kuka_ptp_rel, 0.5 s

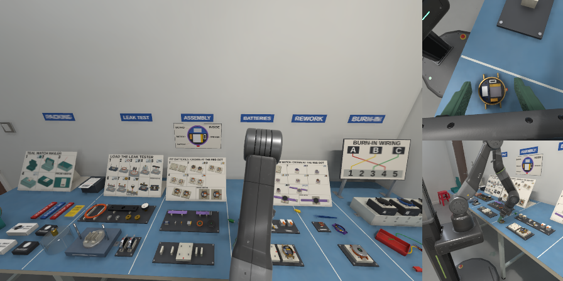R joints 0 45 106 28 53 28, 360 26 33, -32 38 -87, 77 64 0, 66. Torso joints 460. Base. Camera -80 27 742, 89 28 -35, 30 -96 0

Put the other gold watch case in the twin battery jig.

PTP_REL {A1 0.22, A2 1.77, A3 0.11, A4 0.90, A5 -1.82, A6 -1.60}
